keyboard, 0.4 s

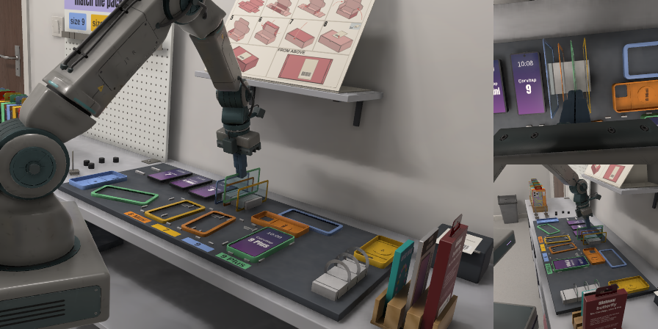R 18 348 1191, 17 96 22, 79 0 -61, 0. Base. Camera 1223, 2 26 96, 100 -9 0

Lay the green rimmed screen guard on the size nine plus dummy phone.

> a59 r12 s80 l1
